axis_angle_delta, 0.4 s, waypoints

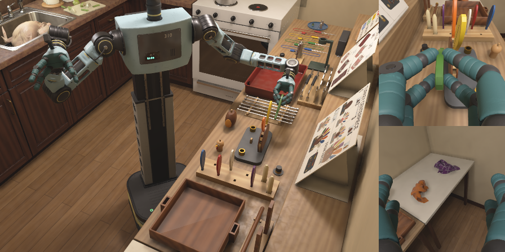R 436 -450 550, 95 -19 -24, -23 -97 -12, 112, tips 19 -66 131, 19 66 131, -19 66 131, -19 -66 131. L 375 492 195, 69 -66 -29, -69 -72 -1, 3, tips 19 7 130, 19 -11 131, -19 -11 131, -19 8 131. Base. Camera 1558 -401 1168, -74 27 -62, 35 94 -1

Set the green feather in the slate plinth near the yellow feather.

right position: 0.0 -0.1 0.0; rotation: 0.09 -0.91 -0.40 0.1
left position: -4.5 0.2 -5.3; rotation: -0.80 -0.60 0.02 2.9; gripper: 0.0; thumb: 0.0 -1.0 -0.4; index: 0.0 1.6 -0.7; middle: 0.0 1.7 -0.8; ring: 0.0 -1.8 -0.9
base: 0.0 0.0 0.0
